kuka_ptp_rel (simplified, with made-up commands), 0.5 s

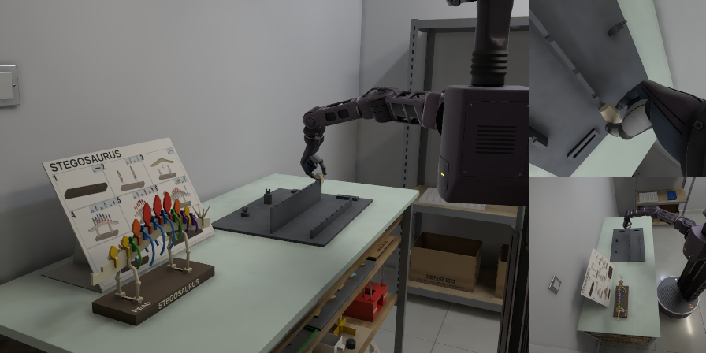R joints 95 65 -121 42 96 -64 -17, 426 -618 100, -55 -21 -81, 83 -22 -50, 12, tips 12 22 104, 13 56 105, 5 37 57, -9 34 51, -18 34 46. Torso joints 667. Base. Camera 279 1065 474, 19 -96 -22, -98 -20 0

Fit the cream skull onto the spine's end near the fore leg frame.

PTP_REL {A1 7.40, A2 3.21, A3 -0.33, A4 7.11, A5 -4.70, A6 -4.42, A7 0.40}
GRIP(0.0)
SET_thumb({thumb_x 0.9, thumb_y 1.0, thumb_z 0.1})
SET_index({index_x 0.4, index_y -0.9, index_z 0.1})
SET_middle({middle_x 0.0, middle_y -0.1, middle_z -0.9})
SET_ring({ring_x 0.4, ring_y 1.0, ring_z -0.7})
